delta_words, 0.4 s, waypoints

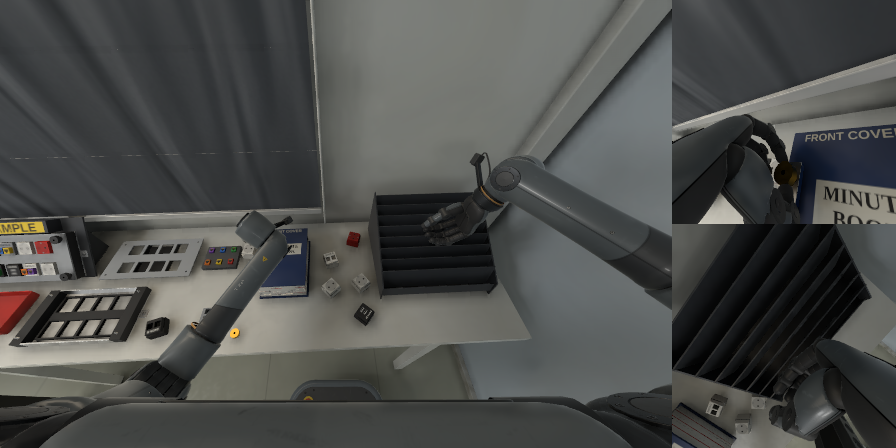R 249 469 374, -87 50 -3, 50 87 2, 13, tips 17 32 123, 25 62 125, 6 61 125, -14 62 121. L -246 619 428, 2 100 1, 64 -1 -77, 13, tips 16 -25 107, 26 -65 109, 6 -44 75, -13 -40 66. Base. Head 0 50. Camera 721, 0 77 64, 100 0 0

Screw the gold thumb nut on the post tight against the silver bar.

R right 0 tipaway 0 open 1t500500500i500500500m500500500r500500500 L down 1 away 1 cw 11 tipleft 1 close 1t501502500i500505500m500500501r500500500 B500500500
